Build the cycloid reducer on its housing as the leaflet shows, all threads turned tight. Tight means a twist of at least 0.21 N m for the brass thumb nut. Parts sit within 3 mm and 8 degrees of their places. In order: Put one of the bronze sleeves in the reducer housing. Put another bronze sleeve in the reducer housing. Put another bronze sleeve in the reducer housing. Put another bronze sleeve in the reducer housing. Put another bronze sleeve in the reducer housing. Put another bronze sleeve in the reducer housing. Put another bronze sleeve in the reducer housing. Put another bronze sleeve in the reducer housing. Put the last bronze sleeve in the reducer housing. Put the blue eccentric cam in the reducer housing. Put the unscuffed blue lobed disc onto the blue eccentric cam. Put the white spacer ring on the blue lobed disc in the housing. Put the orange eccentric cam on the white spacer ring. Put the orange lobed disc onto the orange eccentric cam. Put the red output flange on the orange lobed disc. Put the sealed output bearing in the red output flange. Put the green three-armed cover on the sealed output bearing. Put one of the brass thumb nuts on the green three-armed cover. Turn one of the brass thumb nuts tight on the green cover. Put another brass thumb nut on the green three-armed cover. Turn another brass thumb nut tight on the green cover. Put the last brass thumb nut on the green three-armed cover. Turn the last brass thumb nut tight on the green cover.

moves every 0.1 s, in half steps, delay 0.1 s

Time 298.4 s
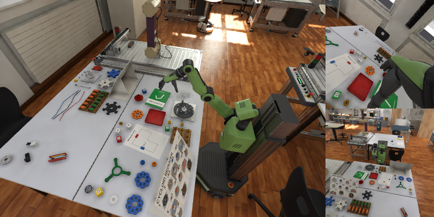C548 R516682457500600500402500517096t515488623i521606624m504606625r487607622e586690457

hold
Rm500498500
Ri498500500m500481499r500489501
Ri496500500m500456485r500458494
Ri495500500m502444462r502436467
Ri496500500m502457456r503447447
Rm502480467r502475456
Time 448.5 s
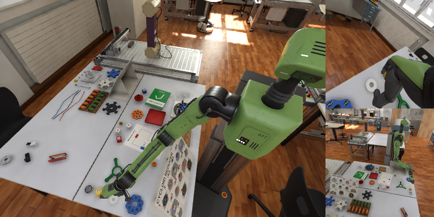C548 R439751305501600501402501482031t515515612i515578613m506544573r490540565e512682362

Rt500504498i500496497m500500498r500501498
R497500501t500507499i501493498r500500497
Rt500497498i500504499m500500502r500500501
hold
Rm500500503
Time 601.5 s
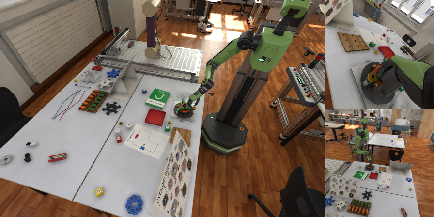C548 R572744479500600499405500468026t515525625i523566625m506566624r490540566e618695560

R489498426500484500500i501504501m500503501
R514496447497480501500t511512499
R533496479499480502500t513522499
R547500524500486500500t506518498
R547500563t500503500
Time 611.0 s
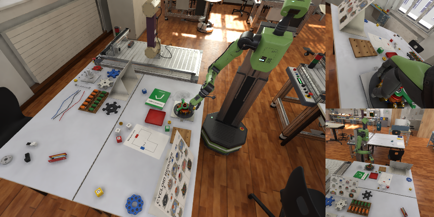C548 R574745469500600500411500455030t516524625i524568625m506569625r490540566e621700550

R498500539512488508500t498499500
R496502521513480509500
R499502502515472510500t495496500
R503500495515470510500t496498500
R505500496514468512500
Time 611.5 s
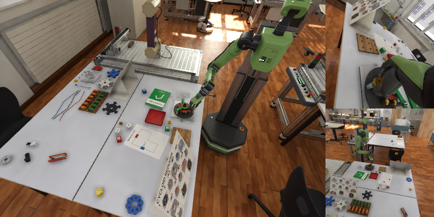C548 R574745475492599511420500440030t515524624i524569626m506569625r490540566e620699555

R504500498512468511500t499500500
R503500499509476508500t501501500
R503500499504488505500
R501500498502496501500
R500500500
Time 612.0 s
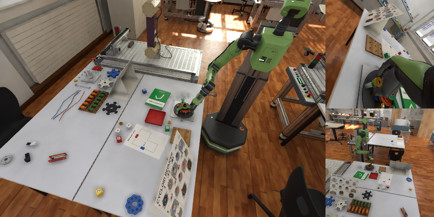C548 R574745475482597516433500426030t515524624i524569626m506569625r490540566e621699556

hold
Rt500505500i500494500m500495500
hold
Rt500505500i500494500
Rt500502500i499498500m500499500
Rt502516495i498491497m500494497r500500499
Rt503530489i497485494m500487494r500500497
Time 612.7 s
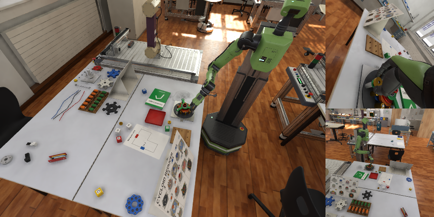C548 R574745474482597516433500426024t515526625i524565626m506566626r490540566e621699556

Rt505539482i497479491m499482491
Ri497480492m499483492r500500497
Ri497479492m499483492r500500497
hold
R498500499497506498500r500500497
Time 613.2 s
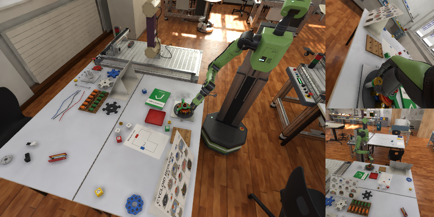C548 R574745475482597516433500426020t515529624i524563625m505564624r490541561e621699556

R498498499494516494500
R496498499491526492500r500501497
R496498499489528491500
R496498502488528489500
R496498502487528491500t509537483i496481493r500501498
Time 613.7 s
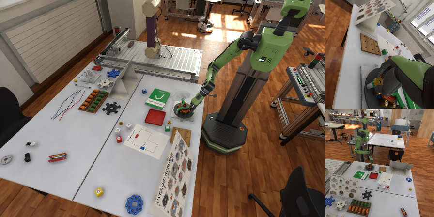C548 R574745474491599512421500438019t511529624i525562625m505564624r490541558e621699555

R496498502487528491500
R496498502488526492500
R496498502487526494500
R498498503486524493500t513537483m500483493r500501500
R498498503486522493500
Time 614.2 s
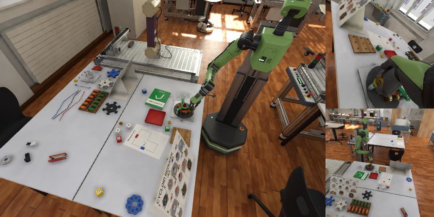C548 R574745475499600501409500458018t509530623i526562625m506564624r490542556e620698556

R498498503487522494500
R498498503486520496500t516537483i494481492
R499500502486518496500
R499500502484516494500
R499500504483516496500t517538482
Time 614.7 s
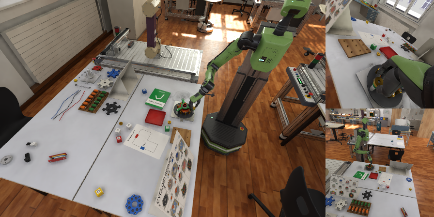C548 R574745475503599489404500474019t509530623i524562625m507564624r490543556e620697558

R499500504485514497500
R501500503486512496500
R501500503488510497500t518538482i497479491
hold
R500500500t519537482m498482492
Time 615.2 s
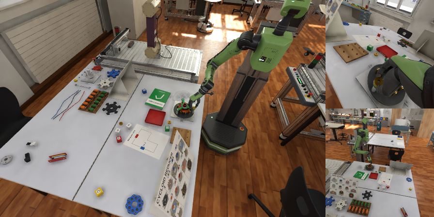C548 R574745475504597476401500483019t509530623i524563626m507564624r490543556e619695562

hold
hold
Rt510520494i498488496m500491497
Rt499500500i500499500m501500500
Rt499498500i500501500m501502500
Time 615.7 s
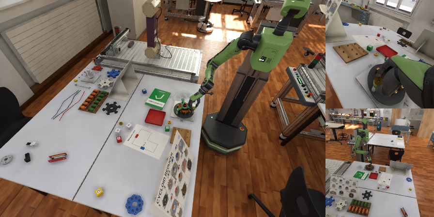C548 R574745475504597476401500483019t510530624i524564626m505564624r490543556e619695563

Rt500497500i500502500m501503500
Rt501497500i499503500m501503500
Rt503492500i499508499m501508500r500499502
Rt504493500m500507500r500498506
Rt504496501i500504500m500503501r500497507
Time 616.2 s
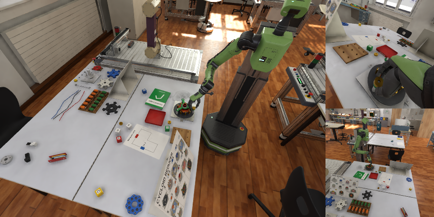C548 R574745475504597476401500484032t511523624i524570626m507571625r490543557e619695562

Ri500501500r500498506
Rt502501500r500499504
Rr500500503
Rt501501500
Rm499499500
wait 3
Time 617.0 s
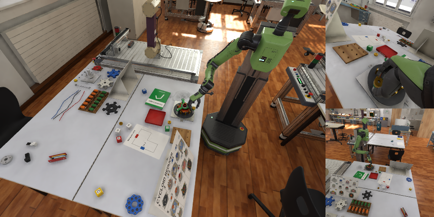C548 R574745475504597476401500484035t514522624i523572625m506572625r490540566e619695562

R500498500
R499486497503502499500
R497472493504504501500
R493464478513500502500
R487466462522490503500m501501500
R483472453524482504500
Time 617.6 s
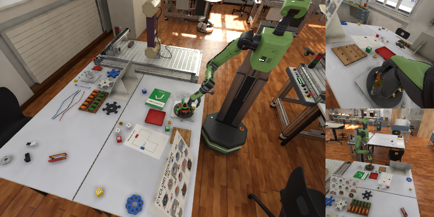C548 R573739473503598482401500484035t515522624i523572625m506572626r490540566e618696559

R484480456521476504500
R486492464518472505500
R488500471516474506500
R492502483509484504500
hold
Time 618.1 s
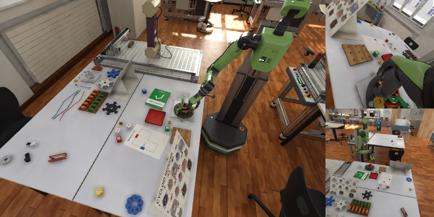C548 R569736464500600500407500464036t515522624i523572625m507572626r490540566e617700543

hold
hold
R502500501500500500500
B501500499
B507500489
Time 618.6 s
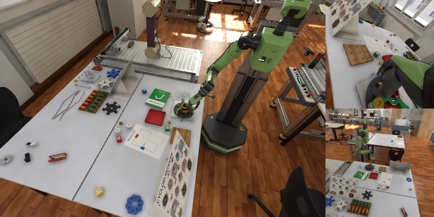C548 R569736464500600500407500463036t515522624i523572625m507572626r490540566e617700542

B518500472
R498502499 B530499453
B537498441
R497502498 B540498437
R499500502 B536498444
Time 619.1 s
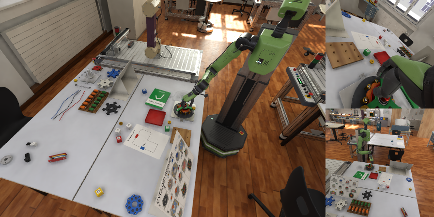C548 R555737471500600500403500476036t515522624i523572625m507572626r490540566e614700542

B528499457
B516499475
R503498499
hold
hold
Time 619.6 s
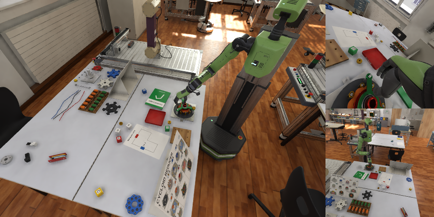C548 R545737478500600500401501486036t515522624i523572625m507572626r490540566e611700543

hold
hold
R487506484500496500500t500499500
R476512467500492500500
R459520446500488500500
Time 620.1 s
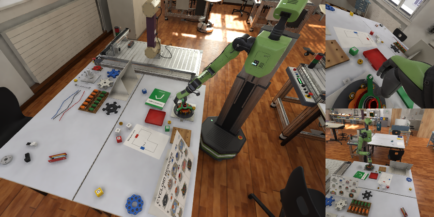C548 R544737476500600500401500484036t514522624i523572625m507572626r490540566e610700542

R449528432500484500500
R442532425500482500500
R443534426499482502500
R442536428499484502500
R446540433499486502500
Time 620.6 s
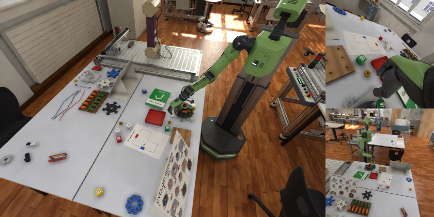C548 R531745459501600500404501471037t514521624i523572625m507572626r490540566e605700522

R458540448499488502500
R471538464499490502500
R485522483
hold
hold
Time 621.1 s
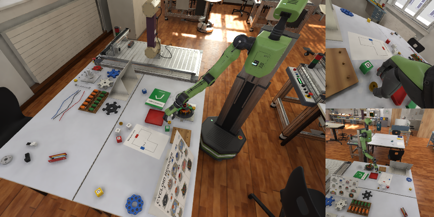C548 R522753448500600500407500463037t514521624i523572625m507572626r490540566e599696507

hold
hold
R501522503500498500500
R502542504500496500500
R503550502
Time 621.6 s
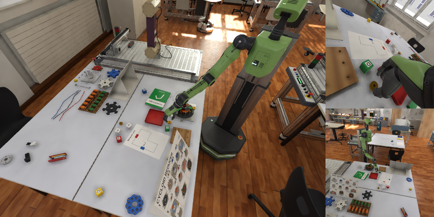C548 R523756449500600500407500462037t514521624i523572625m507572626r490540566e599696508

R500538500500498500500
R500522500500498500500
hold
hold
hold
Rt501505500i500495500m500494500
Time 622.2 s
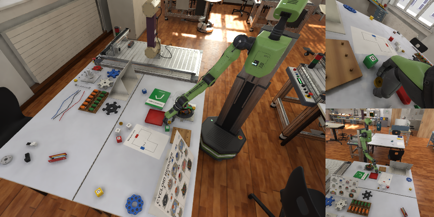C548 R523763449500600500408500461037t514521624i523572625m507572626r490540566e599695506

hold
Rt500505500
Rt500504500i500495500m500494500
Rt500504500i500495500m500494500
Rt500499500i500495500m500499500
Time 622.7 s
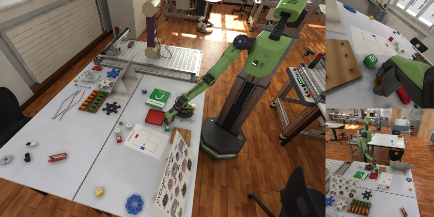C548 R523763449500600500408500461025t515526625i524566625m507566626r490540566e599695506

Rt500501500i500499500m499498499
Rt500507498i500499499m499496498
Rt501512497i500498499m499494498r500500497
Rm500495498
R502490501t501509498i499497499r500500497
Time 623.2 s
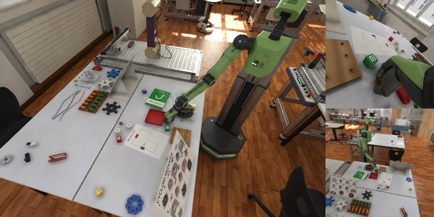C548 R523763449500600500408500461023t515527624i524564625m506565626r490540564e599695506

R504474505500502500500i499496499r500500497
R512456518500506500500m500494498
R526440534500510500500t500508498r500500497
R537432546500514500500t500509498r500500497
R542430552500516500500t500511498i499496499m500494498
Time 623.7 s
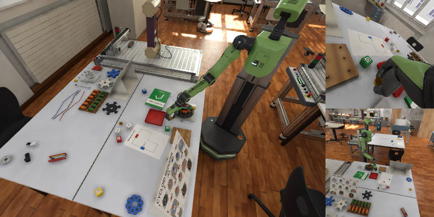C548 R526753454500600500406500465022t515527624i524564625m506564626r490540560e602698512

R546434557500518500500i499495499m500493498r500501498
R548438561500518500500r500501498
R544456556501516498500t501512497
R536484543501510498500r500501499
R523504527
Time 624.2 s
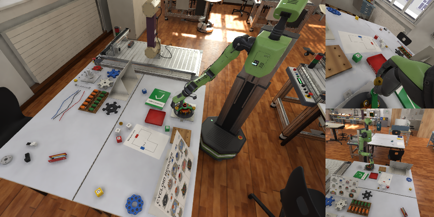C548 R537738469500600500402500479022t515527625i523564625m507564626r490541557e607701531

hold
R502502501r499501499
hold
hold
R500504500
R502508501500498500500
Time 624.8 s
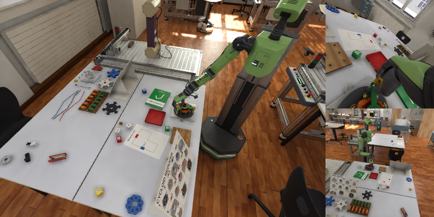C548 R539739471500600500402500480022t515527624i523564625m507564626r489543556e609701535

R502512501500496500500
R502516501500496500500
R502518501500496500500
R500516500
R500510500500498500500t500510498i500496499
